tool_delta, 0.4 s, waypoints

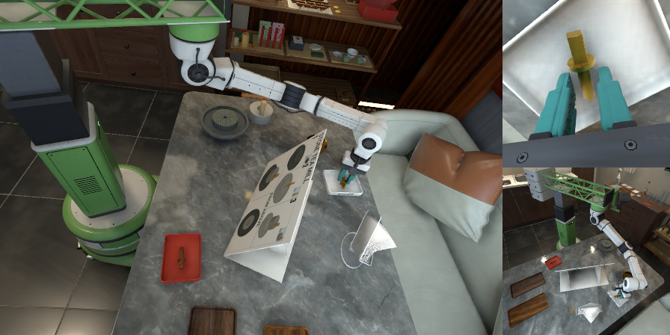R 482 785 613, -1 100 -2, -94 0 35, 26. Base. Camera 805, 10 78 62, 99 -13 0

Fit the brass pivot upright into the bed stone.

R501500491501550498500 B500500500
